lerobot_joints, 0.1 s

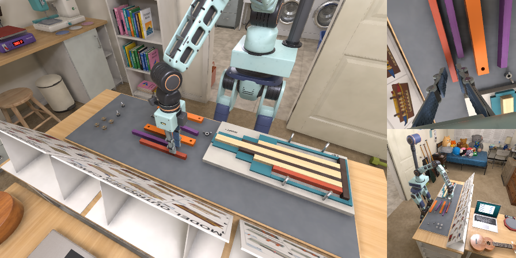R joints 5 54 -16 87 20 42 59, 568 -155 71, 0 0 -100, -100 -2 0, 24. Torso joints 426. Base. Camera 950 106 610, -64 -31 -71, -42 91 -1
{"j1.pos": 5.2, "j2.pos": 53.7, "j3.pos": -16.2, "j4.pos": 86.8, "j5.pos": 19.7, "j6.pos": 42.4, "j7.pos": 59.4, "grip.pos": 17, "t1.pos": 426.3, "forward.pos": 0.0, "left.pos": 0.0, "turn_left.pos": 0.0}

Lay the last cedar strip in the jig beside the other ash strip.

{"j1.pos": 5.5, "j2.pos": 55.7, "j3.pos": -15.7, "j4.pos": 86.5, "j5.pos": 20.2, "j6.pos": 40.6, "j7.pos": 59.0, "grip.pos": 17, "t1.pos": 426.3, "forward.pos": -0.1, "left.pos": -0.1, "turn_left.pos": 0.0}
